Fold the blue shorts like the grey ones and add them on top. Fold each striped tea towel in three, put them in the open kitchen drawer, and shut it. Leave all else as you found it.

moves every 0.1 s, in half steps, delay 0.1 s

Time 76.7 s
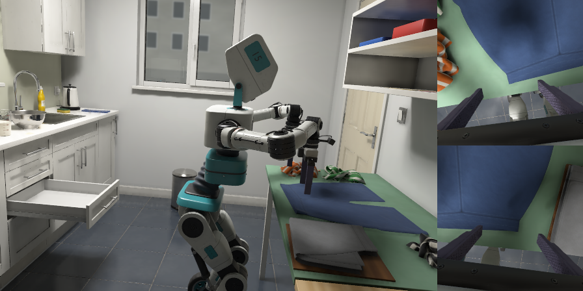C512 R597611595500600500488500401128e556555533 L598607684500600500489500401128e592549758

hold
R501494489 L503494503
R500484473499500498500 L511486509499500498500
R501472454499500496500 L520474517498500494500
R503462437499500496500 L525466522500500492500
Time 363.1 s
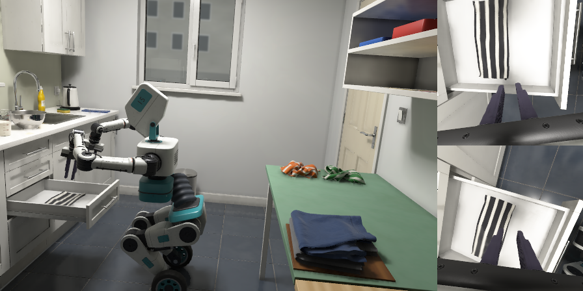C512 R300664798476597498596524513034e361596860 L296664736480598501597520509034e344619672

R521492477501468504504 L523490471503474497503
R521492477502466506500 L522490469503474497500
R521492477504466505503 L524490468503474497503
R521492477503468503500 L524492468503472497500e516488468
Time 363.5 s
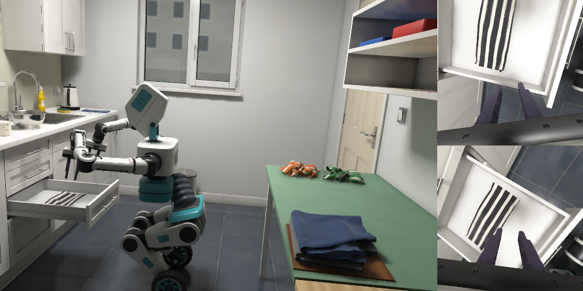C512 R305663793473596494589527537041e362596862 L301662730481598500594518529040e346619666

R522492475501468504503 L522492469503472497503e518482468
R522492477501468504500 L523490471504474499500e516490470
R521494477502468506503 L523490471506474498503e518492470
R522492477502466506500 L523492471505474496500e521480471
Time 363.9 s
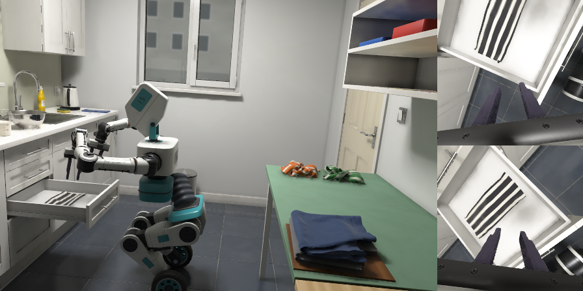C512 R310661788471595488576530557047e363596863 L306660723482598499586516548046e350616659

R522492477503466503503 L523492471503474497503e521478473
R522492477503468503500 L524490468503474497500
R522492475502468506503e502496501 L524492468503472497503
R522492477502468506500e505494503 L523490471503472497500
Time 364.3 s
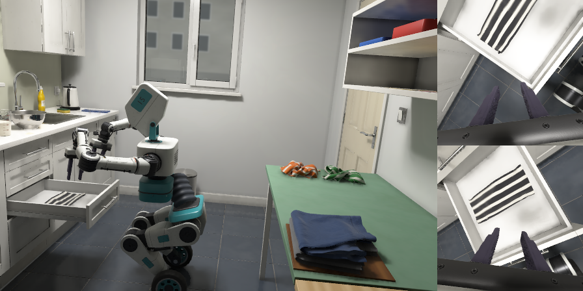C512 R315659783471594483558531575053e363596864 L311658716484599499574513566052e355613653

R522492477503468503503 L523490471503474497503
R521492477503468503500 L522492469503474497500
R522494477501466504503 L524492468504474499503
R522494477502466506500 L525490470504474499500
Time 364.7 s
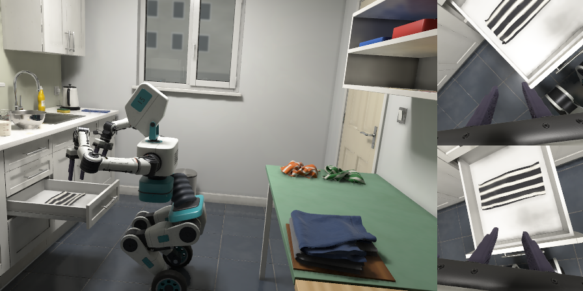C512 R319657778473594478536531588059e363596864 L316656709486599499560510579058e359613647

R522492477502468506503 L523490471503474497504e526492474
R524492476501468504500 L522492469503474497500e530482475
R524492476501468504504 L522492469505474496503e532484474
R522492477504468505500 L523490471505472496500
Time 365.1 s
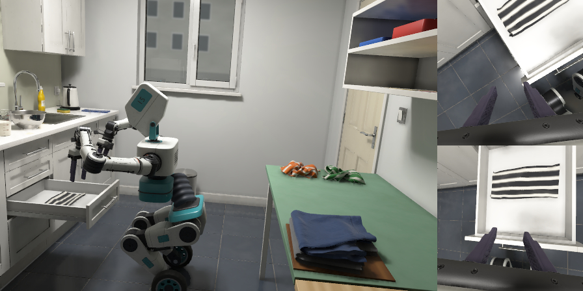C512 R325656773476593472512531594066e363597863 L321654703487599500543506590065e366611641

R523494479504466505503 L525490470503472497503
R525494478501466504500 L525492470503474497500
R521492479501470504500 L519492474504476499500
R516494483501478504500 L514494477502482499500
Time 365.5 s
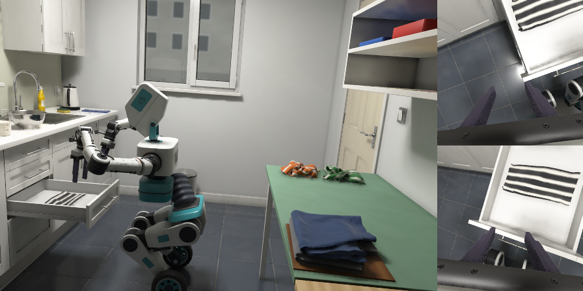C512 R330654768479593469488529595069e362597862 L326652697489599500524502597068e371611636

R509498489501486502500 L510496485501488498500
R505500496
R502498499500498500500
hold
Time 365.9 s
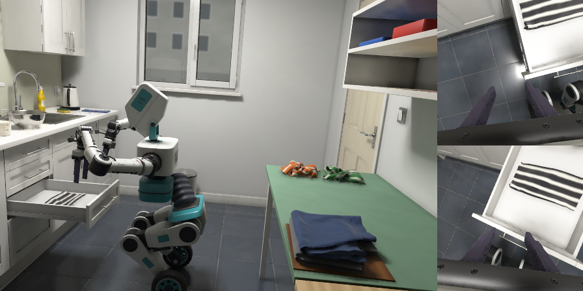C512 R331654767481593468481529594069e361597862 L328652695490599501519501598068e373611635

L500500500
L500498500
R498492501e502486499 L500492500e502490499
R500482500e502476499 L500482500e502480499
R500474500e502470499 L500474500e502472499
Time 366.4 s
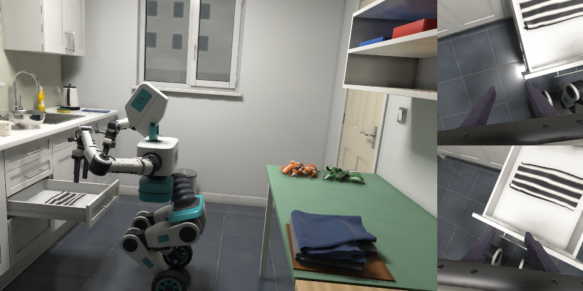C512 R331652767481593467481529594069e361595862 L328651695490599500519502598068e373609635

R500468500e499466498 L500466500e500466500
R500458500e499458498 L500458500e500460500
R500450500e499454498 L500452500e498454501
R500448500e502452499 L500448500e499452502
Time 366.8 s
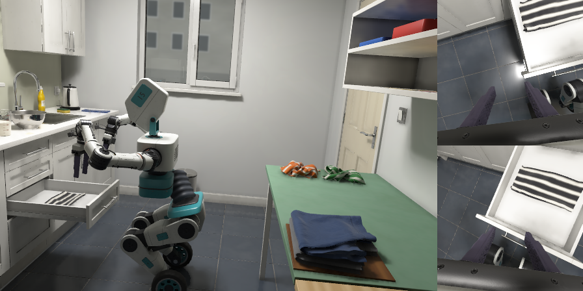C512 R331644767481593468481529594069e361586862 L328642695490599500519502598068e373600635

R500450500e502456499 L501450502e499454502
R500460500e500460500 L500460500e500460500
R500462500e498460501 L500462500e500462500
R500458500e500458500 L500456500e500458500
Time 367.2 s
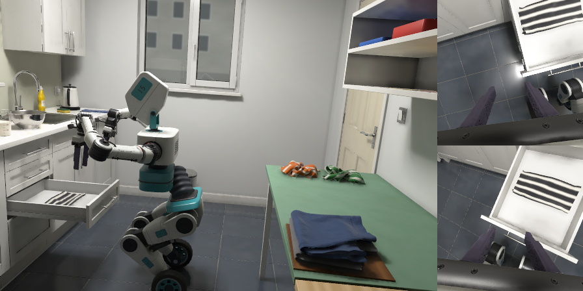C512 R331634767481593468481529594069e362577862 L328632695490599500519502598068e373591636

R500458500e500458500 L500458500e500458500
R500458500e500458500 L500458500e500458500
R500460500e500458500 L500460500e502458499
R500458500e500460500 L500458500e500460500
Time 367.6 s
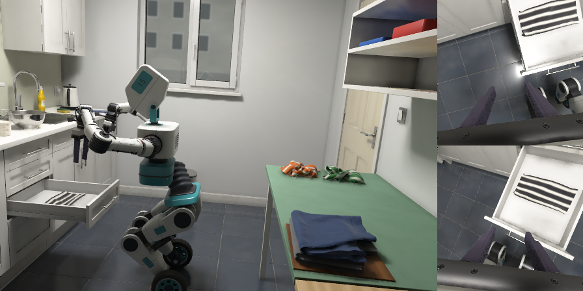C512 R331624767481593468481529594069e362567862 L328623695490599500519502598068e373582636

R500460500e500460500 L500460500e500462500
R500462500e500460500 L500462500e500460500
R500460500e500460500 L500460500e500460500
R500460500e500460500 L500460500e500460500
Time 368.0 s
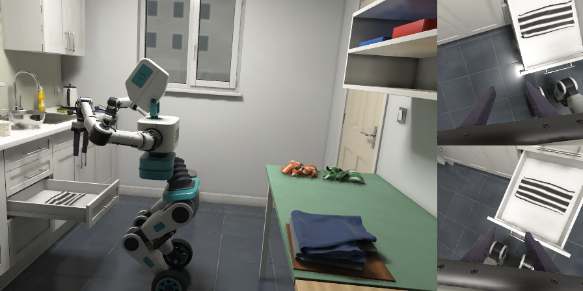C512 R331616767481593468481529594069e362559862 L328614695490599500519502598068e373573636

R500460500e500460500 L500460500e500460500
R500462500e500460500 L500462500e502460499
R500462500e500462500 L500462500e502462499
R500464500e498464501 L500464500e500464500
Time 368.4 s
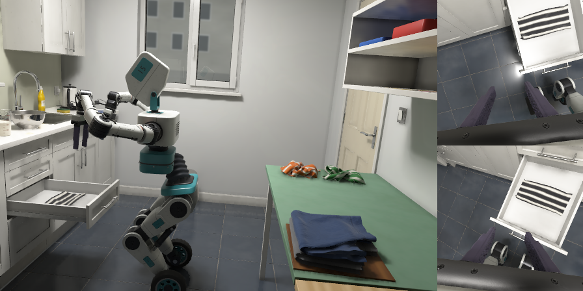C512 R331607767481593468481529594069e362550862 L328605695490599500519502598068e373564636

R500460500e498460501 L500462500e500462500
R500456500e500456500 L500458500e500456500
R500456500e500456500 L500456500e500456500
R500458500e500456500 L500456500e500456500
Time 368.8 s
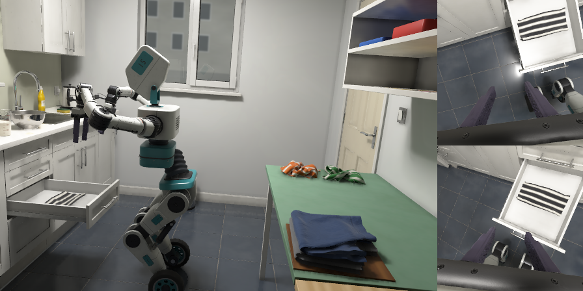C512 R331598767481593468481529594069e362541862 L328596695490599500519502598068e373555636

R500460500e500456500 L500458500e500456500
R500462500e500458500 L500464500e501458498
R500470500e498464501 L500472500e501464498
R500482500e498476501 L500480500e501476498
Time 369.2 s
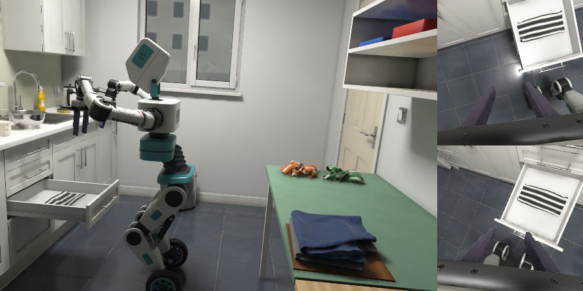C512 R331589767481593468481529594069e361532862 L328588695490599500519502598068e373546635

R500490500 L500490500
L500496500
hold
hold
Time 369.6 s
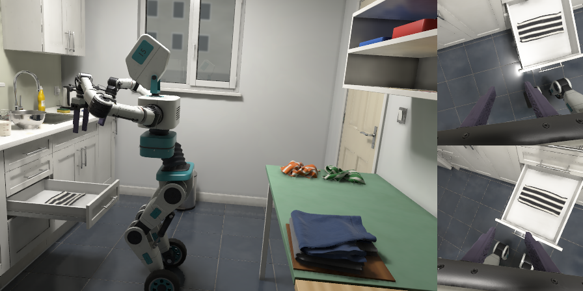C512 R331588767481593468481529594069e361531862 L328586695490599500519502598068e373545635

hold
B499500500
B490500500
R500500500 B475500500
R504498501 B461500500
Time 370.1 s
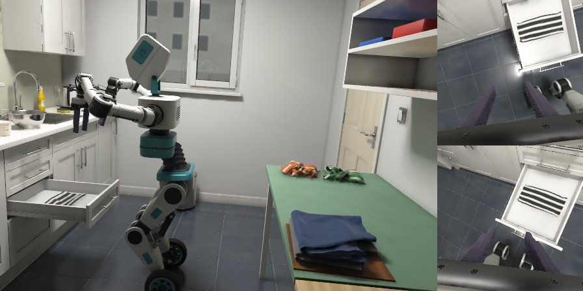C512 R333588767481593468481529594069e366531862 L330586695490600500519501598068e378545635

B457500500
B463500500
B478500500
B494500501
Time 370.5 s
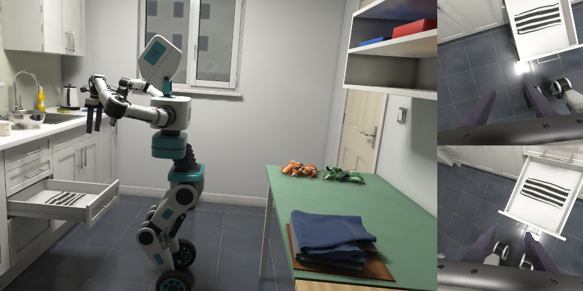C512 R351587767480593468481529594069e382531861 L348585694489599500519502598068e393545635

B502500504
B502500509
B501500514
B500500518
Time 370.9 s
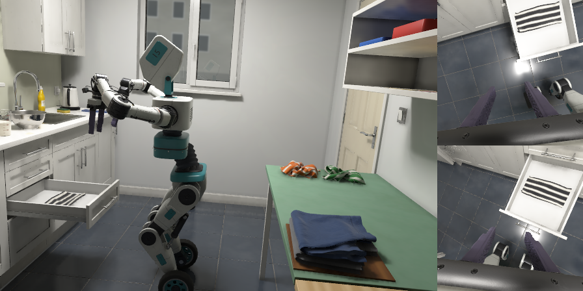C512 R350588765481593467479529593069e378531860 L348586692490599500517502599068e396545634

B500500523
L499500498 B499500528
B499500532
B500500536
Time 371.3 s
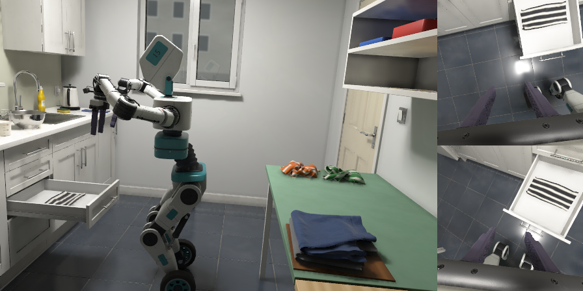C512 R350587757484593466472529592069e371531854 L354586685490599499510502600068e406545630

R499500498 B500500540
L500500500 B500500544
B500500549
B500500553
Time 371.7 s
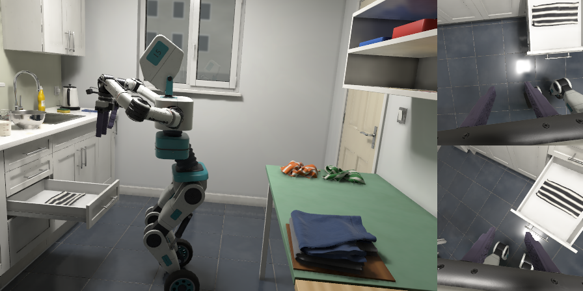C512 R351587745488593464461529587069e358531842 L364586673490599498497502600068e424545625

B500500556
B500500559
B500500563
L502500499 B500500566
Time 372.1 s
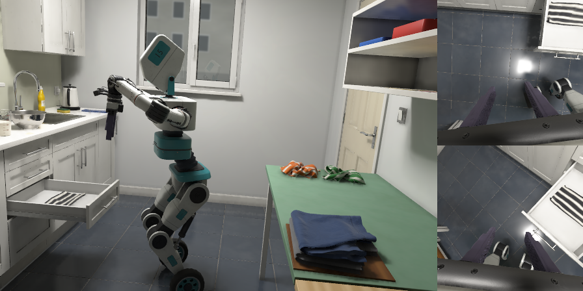C512 R355587728495593463446529579069e345531824 L380586660490599496480501598068e448545622

B500500569
B500500572
B500500574
B500500576
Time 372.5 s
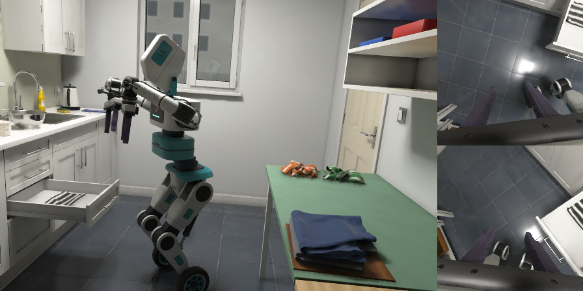C512 R363587708503593462431529566069e333531800 L403586647491599495459501591068e478545625

B500500579
B500500581
B500500582
R502500499 B500500583
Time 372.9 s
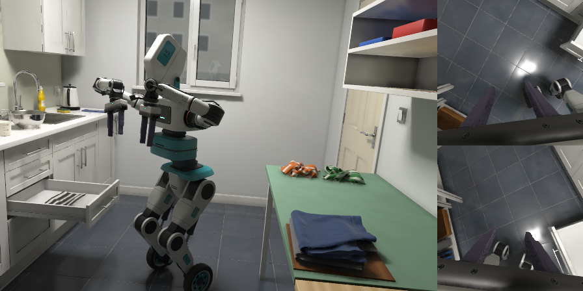C512 R378587689512593464417529548069e326531770 L431586639493599493439501579068e509545636

B500500585
B500500586
B500500586
B500500586
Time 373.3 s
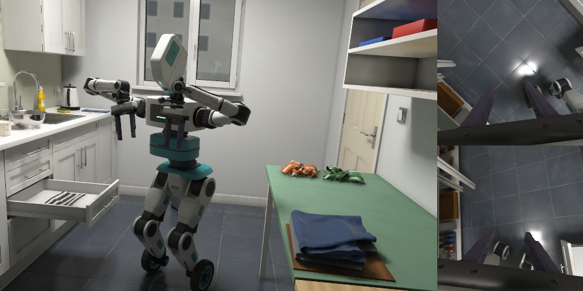C512 R398588673521593468407529525069e327531738 L462586638495599491420501560068e538545656

B500500586
B500500586
B500500586
B500500586
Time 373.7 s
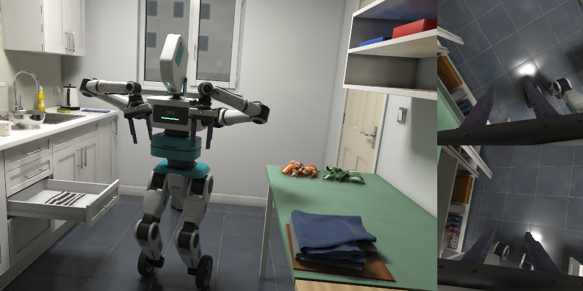C512 R422588662528593475404529500069e337531706 L492586645497599490407501538068e562545682

B500500585
B500500583
B500500581
B500500580
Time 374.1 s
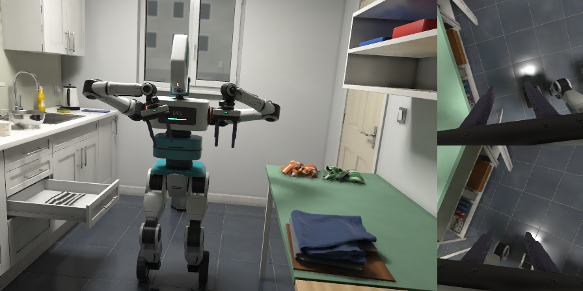C512 R447588658533593483408529475069e353530679 L520586660500599490401501513068e577545713

B500500578
B500500576
B500500574
B500500572
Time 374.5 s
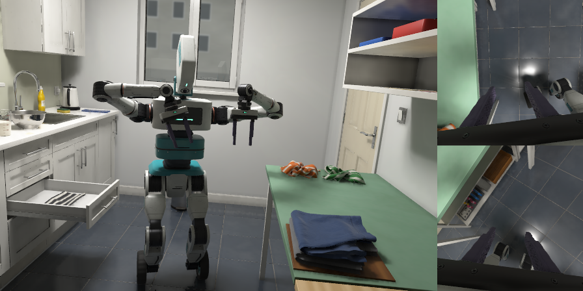C512 R471588661537593491416529454069e374530659 L541586679503599490401501489068e584545744

B500500568
B500500565
B500500562
B500500559
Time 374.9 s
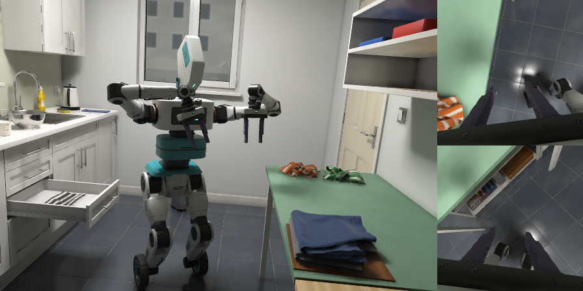C512 R490588667538593499427529438069e395530646 L555586700505599491405501469068e584545771

B500500555
R499500498 B500500552
L499500498 B500500548
B500500544
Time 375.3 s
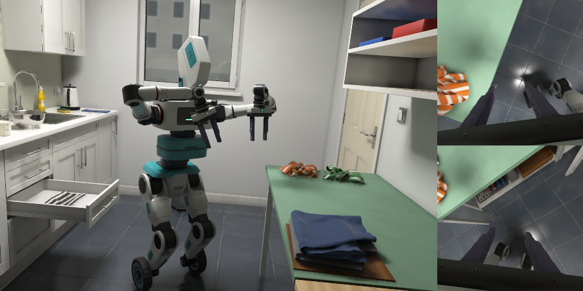C512 R505587675537593505438529427069e414531639 L563586718506599492411501454068e580545793

B500500539
R498500501 B500500535
B500500531
B500500526
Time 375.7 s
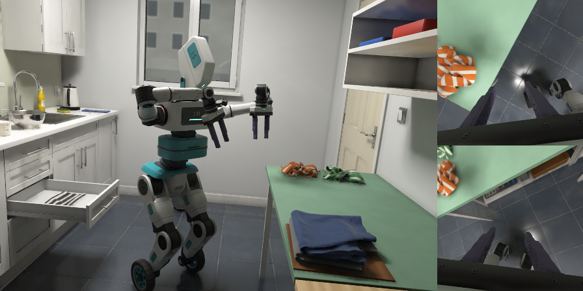C512 R514588682536593509447529420069e427531635 L567586731507599492417501444068e576545807

B500500522
B500500517
R499498498 L499500498 B500500513
B500500508
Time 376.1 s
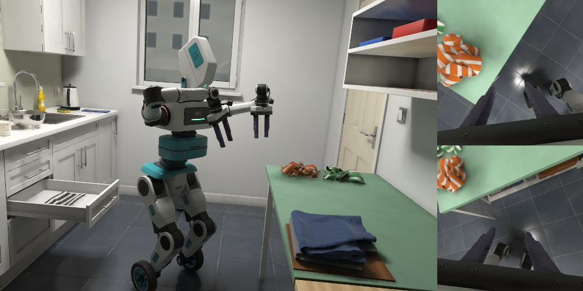C512 R518588686536593512452529417069e433531634 L568586738507599493421501439068e573545813

hold
B505500500
B515500500
B528500500
